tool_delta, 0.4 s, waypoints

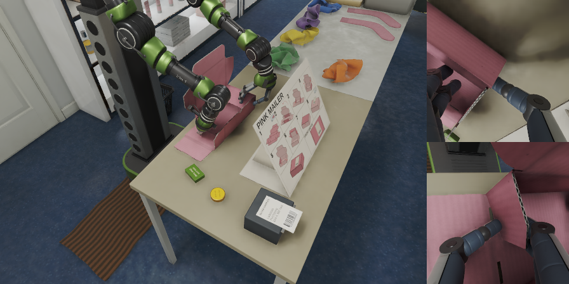R -75 819 860, -8 80 60, 59 -45 67, 0, tips 0 -3 142, 12 10 148, -12 13 147. L 139 791 962, -30 95 -9, 94 29 -17, 44, tips 0 -2 142, 12 -67 145, -12 -59 148. Base. Camera 1597, -4 73 68, 100 5 0

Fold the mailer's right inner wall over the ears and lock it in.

R497497509501500501500t500501501i500488495m500489497 L502497509490501503484t500498499i500510503m500503500
